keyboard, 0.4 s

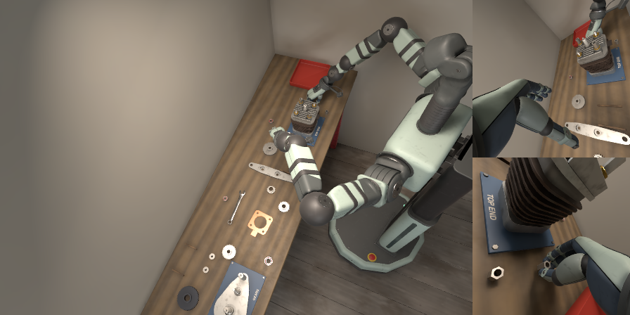R 150 1357 958, 0 100 -1, -99 0 -16, 6, tips 12 30 105, 18 51 106, 3 45 105, -11 43 102. L -20 1114 617, 0 100 1, 33 1 -94, 81, tips 13 10 103, 18 -89 104, 3 -89 105, -11 -90 102. Base. Camera 1393, -16 88 45, 98 18 0

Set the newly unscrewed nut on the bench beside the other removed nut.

R> f14 s1 x6
